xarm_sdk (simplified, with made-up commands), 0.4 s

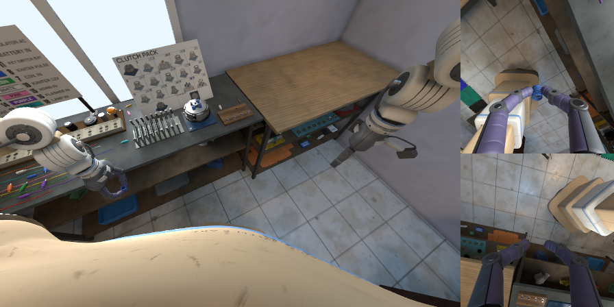R 361 -280 1029, -1 -1 -100, -71 71 0, 24, tips 0 -21 146, 0 20 147. L 223 429 887, 0 0 -100, 100 7 0, 13, tips 0 15 146, 0 -15 146. Base. Head 8 57. Camera 86 11 1426, 53 8 -84, 14 -99 0
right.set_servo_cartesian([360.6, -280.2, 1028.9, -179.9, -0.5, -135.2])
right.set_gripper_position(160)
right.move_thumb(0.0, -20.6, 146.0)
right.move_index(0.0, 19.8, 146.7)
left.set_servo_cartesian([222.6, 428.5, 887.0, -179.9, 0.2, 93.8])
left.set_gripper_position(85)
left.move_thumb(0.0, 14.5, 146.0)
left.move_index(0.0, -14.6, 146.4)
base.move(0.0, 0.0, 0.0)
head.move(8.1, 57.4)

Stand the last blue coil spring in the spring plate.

right.set_servo_cartesian([360.6, -280.2, 1028.9, -180.0, -0.5, -135.2])
right.set_gripper_position(159)
right.move_index(0.0, 19.6, 146.7)
left.set_servo_cartesian([270.3, 408.9, 919.2, -179.8, 0.1, 92.5])
left.set_gripper_position(0)
left.move_thumb(0.0, 10.5, 144.6)
left.move_index(0.0, -9.2, 144.7)
base.move(0.1, -0.1, 0.0)
